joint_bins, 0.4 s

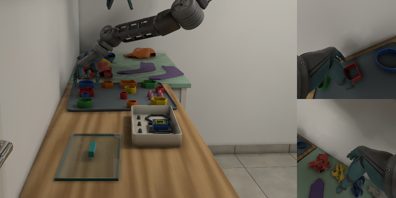R joints 47 86 -62 137 -135 61 -118, 432 -299 349, 1 1 -100, 100 0 1, 96, tips 15 -12 123, 21 106 124, 4 106 125, -13 107 122. L joints 31 26 -56 73 6 -55 66, 592 193 59, 0 1 -100, -97 -24 0, 53, tips 15 0 124, 15 -94 126, 6 -43 74, -10 -40 66. Torso joints 546. Base. Camera 508 1805 447, -11 -96 -27, -99 11 2

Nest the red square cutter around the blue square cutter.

128 128 128 128 128 128 128 255 128 128 128 128 128 128 128 128 128 128 128 128 128 128 127 126 129 130 126 131 128 124 128 128 131 128 128 128 128 128 128 128 128 128 128 128
